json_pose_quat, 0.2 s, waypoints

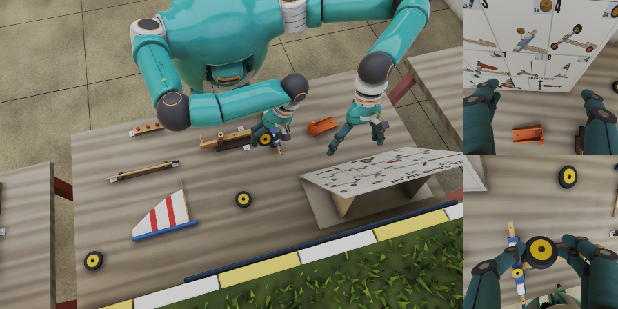R 423 50 929, 7 -22 -97, -2 -98 22, 53, tips 0 -33 147, 12 42 146, -12 33 148. L 543 270 1006, 42 0 -91, 0 -100 0, 126, tips 0 75 145, 12 -74 147, -12 -74 147. Base. Camera 769 -159 1715, -38 10 -92, 26 96 0
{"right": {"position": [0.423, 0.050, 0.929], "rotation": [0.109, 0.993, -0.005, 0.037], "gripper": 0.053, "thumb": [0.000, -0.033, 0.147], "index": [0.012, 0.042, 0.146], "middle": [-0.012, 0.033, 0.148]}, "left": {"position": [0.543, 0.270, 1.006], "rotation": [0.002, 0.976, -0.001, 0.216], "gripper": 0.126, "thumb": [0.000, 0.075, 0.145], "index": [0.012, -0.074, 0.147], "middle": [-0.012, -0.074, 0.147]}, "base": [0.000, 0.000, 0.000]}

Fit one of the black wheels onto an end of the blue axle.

{"right": {"position": [0.373, 0.062, 0.934], "rotation": [0.086, 0.995, 0.015, -0.037], "gripper": 0.038, "thumb": [0.000, -0.024, 0.146], "middle": [-0.012, 0.018, 0.146]}}
